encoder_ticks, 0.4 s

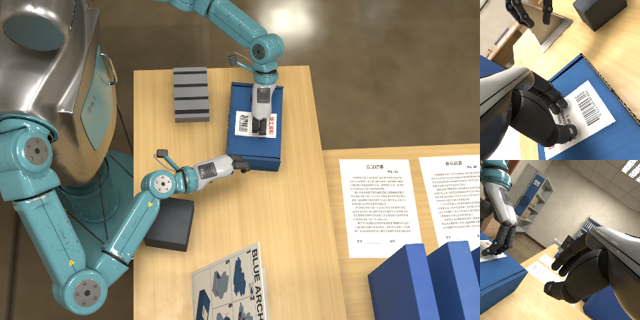R joints 41 50 -66 127 -11 -47 77, 485 -100 162, 49 33 -81, 78 24 57, 20, tips 15 29 124, 21 64 125, 4 64 125. L joints 61 25 -59 75 82 -67 -46, 529 81 86, 0 0 -100, -14 99 0, 29, tips 15 -25 124, 21 -69 125, 4 -69 125. Torso joints 328. Base. Camera 471 -662 1453, 2 41 -91, 99 10 6
2519,2621,1303,3498,1922,1515,2925,20,15,29,124,21,64,125,4,64,125,2745,2336,1378,2906,2977,1286,1524,29,15,-25,124,21,-69,125,4,-69,125,328,0,0,2048

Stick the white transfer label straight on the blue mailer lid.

2518,2621,1303,3499,1921,1514,2926,21,15,29,124,21,64,125,4,64,125,2749,2345,1382,2930,2978,1274,1542,30,15,-24,125,21,-70,126,5,-70,126,328,0,0,2048
